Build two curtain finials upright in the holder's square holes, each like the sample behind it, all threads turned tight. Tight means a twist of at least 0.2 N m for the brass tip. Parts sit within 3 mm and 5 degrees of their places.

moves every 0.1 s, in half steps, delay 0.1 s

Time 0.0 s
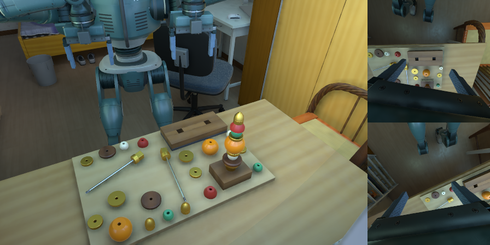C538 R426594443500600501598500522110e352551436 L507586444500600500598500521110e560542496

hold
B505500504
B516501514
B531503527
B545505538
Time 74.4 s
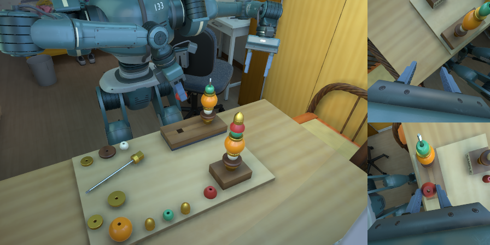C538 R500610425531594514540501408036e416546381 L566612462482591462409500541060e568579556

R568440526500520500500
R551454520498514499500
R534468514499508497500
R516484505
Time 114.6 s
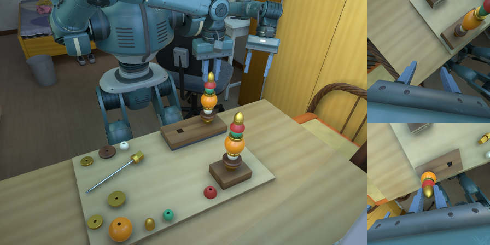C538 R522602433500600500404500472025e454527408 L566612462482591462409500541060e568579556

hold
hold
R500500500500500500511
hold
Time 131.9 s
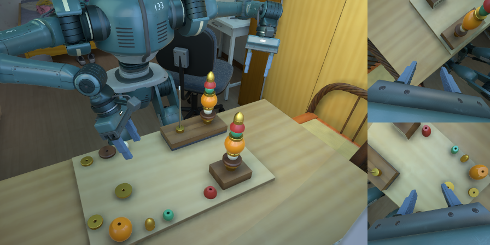C538 R465626375534594494483500401062e373563386 L566612462482591462409500541060e568579556

R473554438500530500500
R481548455500524500500
R487540475500516500500
R495522490498510499500
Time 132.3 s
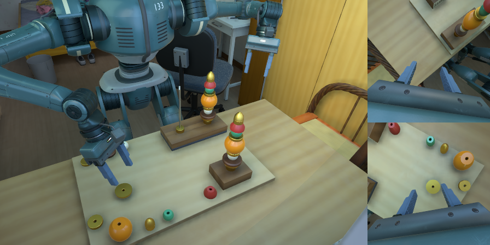C538 R459636363531594488463500407062e371567387 L566612462482591462409500541060e568579556

hold
R500500500500500500500
hold
hold
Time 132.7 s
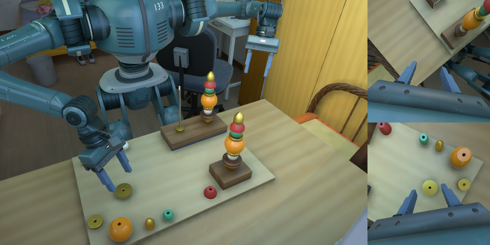C538 R458639361531594486459500409062e371568387 L566612462482591462409500541060e568579556

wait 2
R500510500
R500524500
R500542500
R500550500e513512494
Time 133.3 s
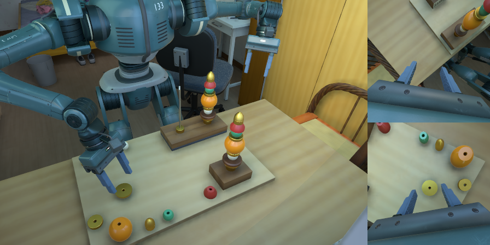C538 R458642361531594486459500409062e371569387 L566612462482591462409500541060e568579556

R500544500
R501530498500500500474
R500518500
hold
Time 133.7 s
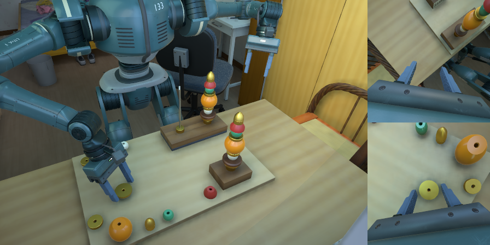C538 R459651361531594486459500409057e374572386 L566612462482591462409500541060e568579556

hold
hold
R499482502
R500460507
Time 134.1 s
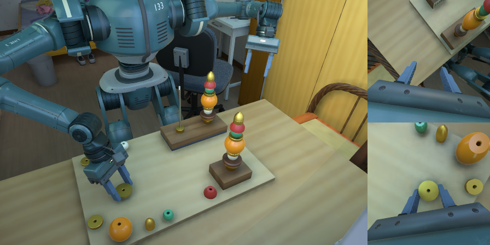C538 R459651361531594486459500409047e374572386 L566612462482591462409500541060e568579556

R513434525498494499500
R524420548500486500500
R533414568500480500500
R541418582500476500500
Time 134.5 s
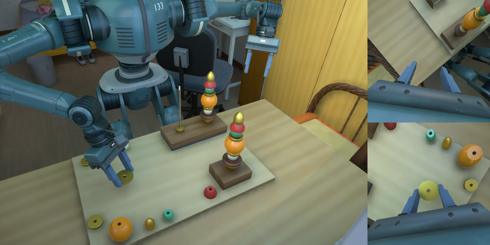C538 R461639367532594487463500407047e372568386 L566612462482591462409500541060e568579556

R545424590500476500500e531460489
R548428594502476501500
R549432595502476501500
R551436596500474500500
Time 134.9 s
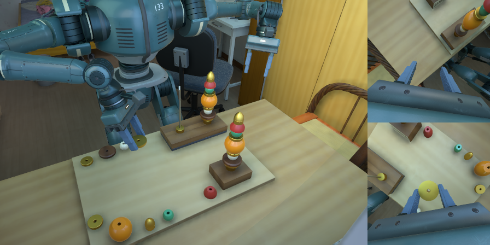C538 R470622385533594493480500402047e378560384 L566612462482591462409500541060e568579556

R551436596500474500500
R552434594501476498500
R548434589503478499500
R543438581502478501500
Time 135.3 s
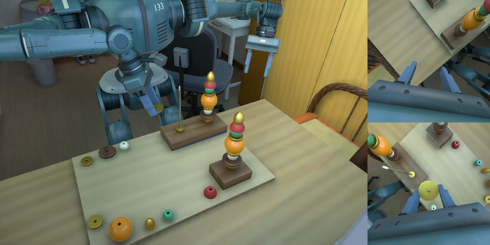C538 R481608405534594499498499400047e392552381 L566612462482591462409500541060e568579556

R533452561500484500500e554460503
R522468540
R510484518501498498500
hold
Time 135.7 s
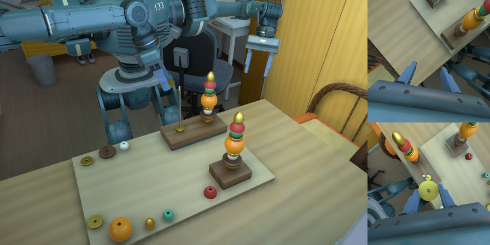C538 R488598419534594503510500400047e404544381 L566612462482591462409500541060e568578556

hold
R500500500
hold
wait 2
R524500503
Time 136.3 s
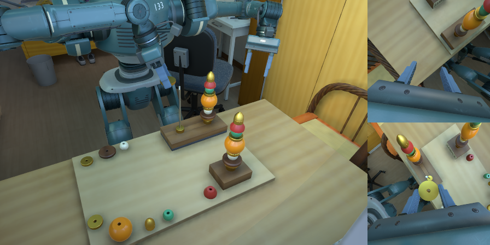C538 R488597420534594503510500400047e404544382 L566612462482591462409500541060e568579556

R545502504
R543504506
R530504505
R515506502
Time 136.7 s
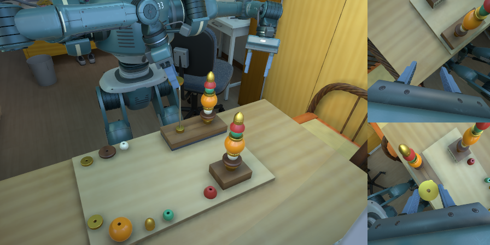C538 R495597420534594503510500401047e411544382 L566612462482591462409500541060e568579556

R506514499
R501534498
R500554500
R500574500
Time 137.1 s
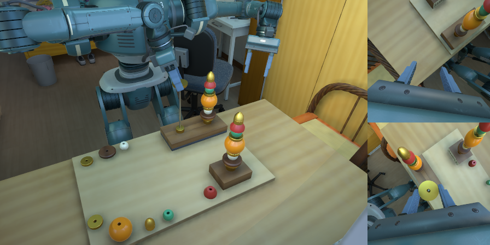C538 R497601421534594503510500400047e414545381 L566612462482591462409500541060e568579556

R500590500e508538491
R500598500
R500598500
R499594497
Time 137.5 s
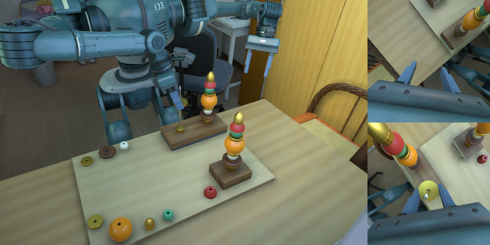C538 R497619421534594504510500401047e416554380 L566612462482591462409500541060e568579556

R499586497
R500564500
R500542500
R500520500
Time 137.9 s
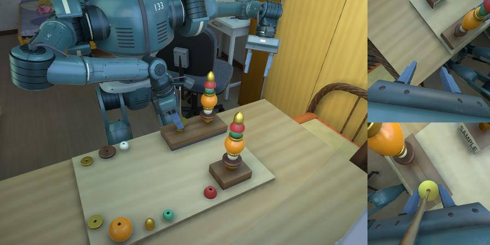C538 R497637421534594504510500401047e418565379 L566612462482591462409500541060e568579556

R500506500
hold
hold
R500502500500500500511
hold
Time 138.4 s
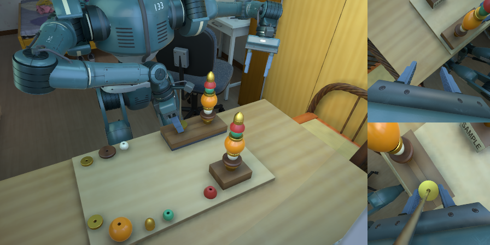C538 R497640421534594504510500401047e418567379 L566612462482591462409500541060e568579556

hold
hold
R500490500
R500472500e497476501
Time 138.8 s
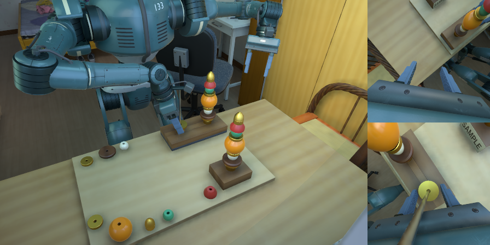C538 R497640421534594504510500401058e419567379 L566612462482591462409500541060e568579556

R496454500e494464501 Le500500500
R489442498
R478442498
R463452496
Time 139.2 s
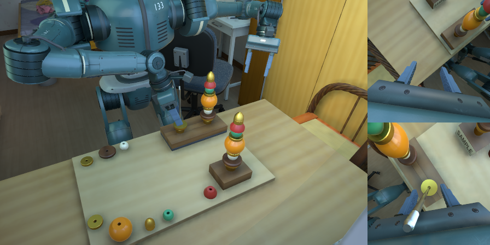C538 R496630420534594504510500401058e417561379 L566612462482591462409500541060e568579556

R448462493499496502512
R432474488499490502500
R414492484500486500500
R397508480500484500500e373506517
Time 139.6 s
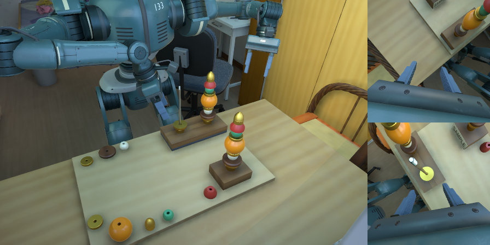C538 R483622418534594505515500401070e404556379 L566612462482591462409500541060e568579556

R389526478502480501500e365516531
R393536471502480501500
R399544465501480503500
R407544460499482502500
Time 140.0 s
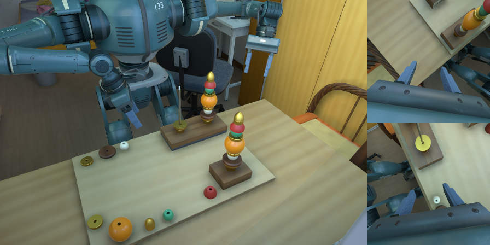C538 R460628413533594510528500404070e375560385 L566612462482591461409500541060e568578556

R413540458499482502500
R419536456499484502500
R432532462500486500500
R451526472500488500500
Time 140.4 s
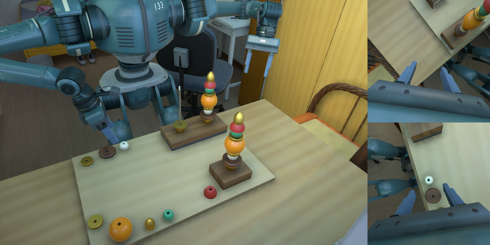C538 R442636404532594514540500408070e354566399 L566612462482591462409500541060e568578556

R471516482
hold
R497500498
R500500500
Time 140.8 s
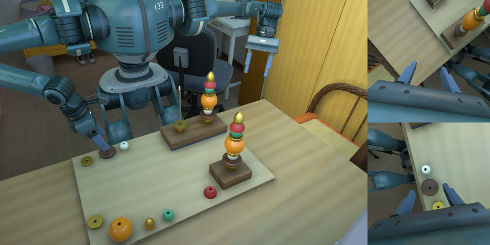C538 R437639401531594515543500410070e349567404 L566612462482591462409500541060e568578556

hold
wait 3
R500512500
R502526501
R502542501
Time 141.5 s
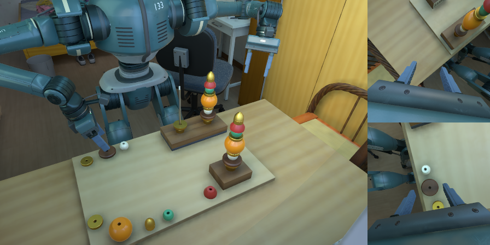C538 R437640401531594515543500410070e349568404 L566612462482591462409500541060e568578556

R500550500
R500544500
R500532500500498500475e513502487
R500518500
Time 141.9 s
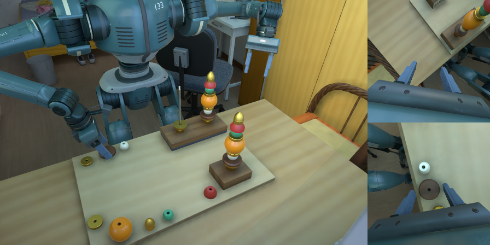C538 R437649401531594515543500410070e351570402 L566612462482591462409500541060e568578556

hold
hold
R500500500
hold
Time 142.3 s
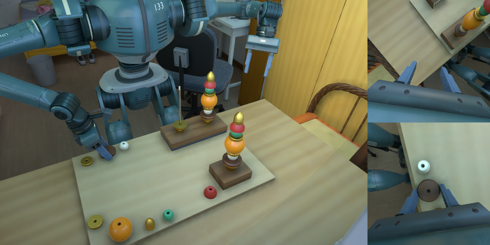C538 R437652401531594515544500410055e352569400 L566612462482591462409500541060e568579556

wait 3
R500484500
R503464502500502500500
R517440506
R535424512500504500500
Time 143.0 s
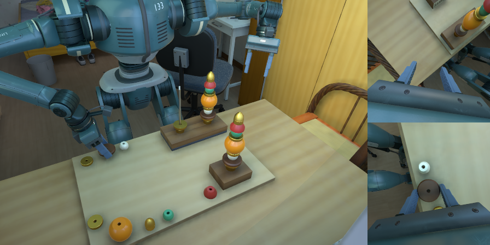C538 R438648401531594515544500410054e351569401 L566612462482591462409500541060e568579556

R552416518500506500500
R568414524500508500500
R578420526500508500500e572456446
R585426527500508500500e584450444
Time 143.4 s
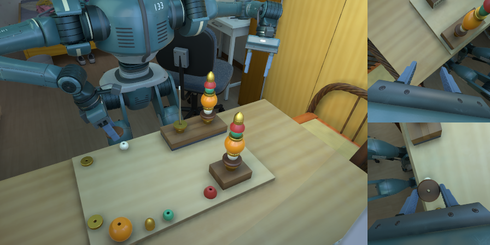C538 R448631405531594513540500408054e357564396 L566612462482591462409500541060e568579556

R586430528501508498500e594452452
R588430529501508498500e595448461
R588430529501508498500
R588430529501508498500
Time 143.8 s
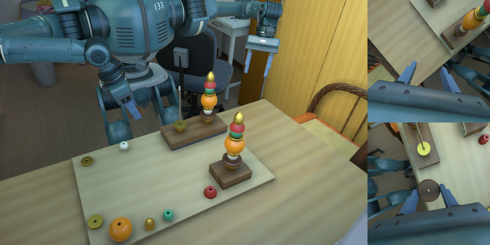C538 R466616411532594512534500406054e377553385 L566612462482591462409500541060e568579556

R580434527500508500500
R570440525500508500500
R552454518
R535470512
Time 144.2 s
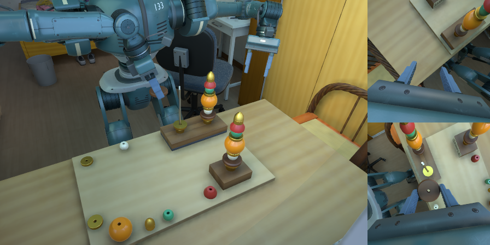C538 R483601417532594510528500404054e397543383 L566612462482591462409500541060e568579556

R517484506
hold
hold
hold
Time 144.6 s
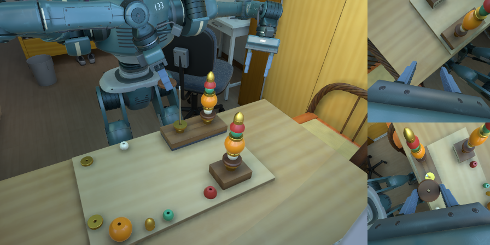C538 R488597418532594510528500404054e402540383 L566612462482591462409500541060e568579556

hold
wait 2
R525502506
R547504511
R549504512e552488504
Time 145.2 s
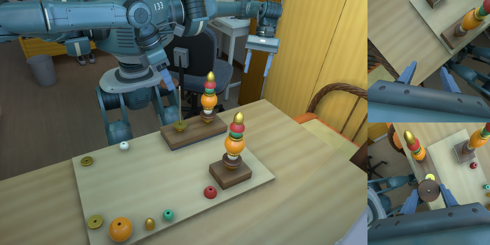C538 R491598419532594510528500404054e404540383 L565612462482591462409500541060e568579556

R534504510
R516506505
R504516500
R500532500
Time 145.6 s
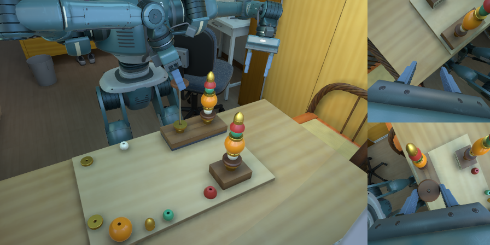C538 R497599421532594510528500404054e412539383 L566612462482591462409500541060e568579556

R500548500
R500566500
R501582498
R500590500
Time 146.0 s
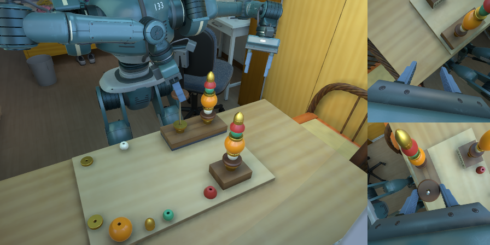C538 R497611421532594510528500404054e414543382 L566612462482591462409500541060e568579556

R500590500
R500584500e516536493
R499576497
R500558500
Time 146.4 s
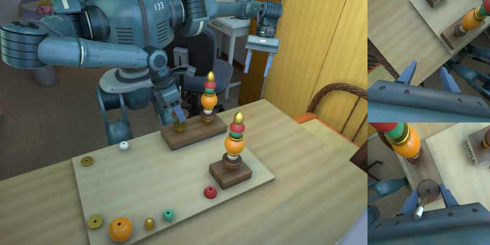C538 R497629421532594510528500404054e417553380 L566612462482591462409500541060e568579556

R500538500
R501518498
hold
hold
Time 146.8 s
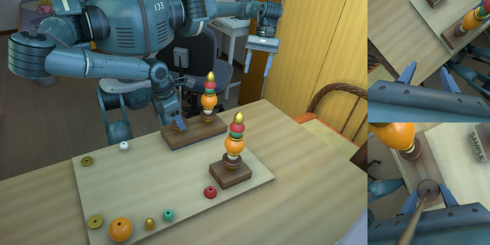C538 R497637421532594510528500404054e419558379 L566612462482591462409500541060e568579556

R500500500500500500511
hold
hold
hold
R500498500
